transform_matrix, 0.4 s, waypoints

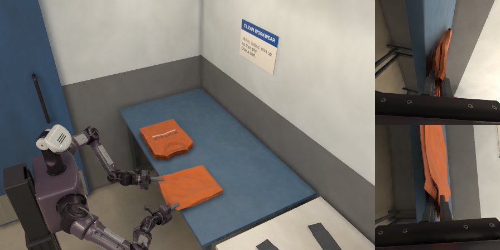R 577 -100 829, 91 36 -19, 20 1 98, 8. L 573 117 829, 93 -33 -19, 20 0 98, 8. Base. Camera 131 -1210 2237, 34 73 -58, 90 -43 -1
right matrix: -0.350 0.201 0.915 0.577 0.935 0.006 0.356 -0.100 0.067 0.979 -0.190 0.829; gripper: 0.008
left matrix: 0.320 0.203 0.925 0.573 0.945 -0.001 -0.327 0.117 -0.065 0.979 -0.192 0.829; gripper: 0.008
base: 0.000 0.000 0.000

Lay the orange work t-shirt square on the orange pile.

right matrix: -0.282 0.626 0.727 0.591 0.936 0.011 0.353 -0.099 0.213 0.779 -0.589 0.933; gripper: 0.004
left matrix: 0.254 0.628 0.736 0.587 0.943 0.008 -0.332 0.118 -0.214 0.778 -0.590 0.932; gripper: 0.005
